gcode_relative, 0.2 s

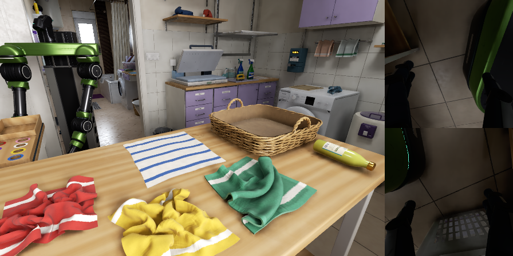R 341 -239 277, 0 0 -100, 100 0 0, 126, tips 0 -75 146, 12 74 147, -12 74 147. L 339 19 312, 0 1 -100, -100 0 0, 126, tips 0 75 145, 12 -74 147, -12 -74 147. Base. Camera 1609 627 1263, -91 19 -36, 20 98 0

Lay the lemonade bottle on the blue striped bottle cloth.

M100 (base) -6.9 24.7 1.6
